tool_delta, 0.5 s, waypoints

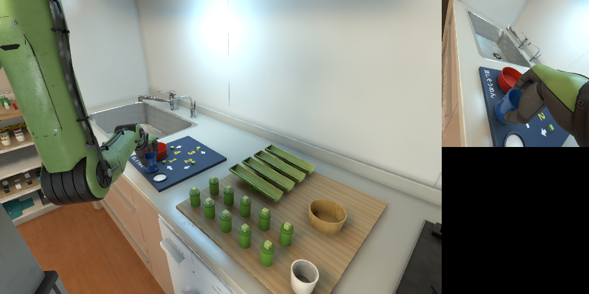R -293 463 771, 1 97 23, -1 -23 97, 46, tips 16 15 124, 21 75 125, 4 77 125, -13 70 122. Base. Camera 532, -1 48 88, 100 3 0

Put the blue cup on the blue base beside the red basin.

R499500507500500500485t501517497i499489498m500493499r500501500 B500500500
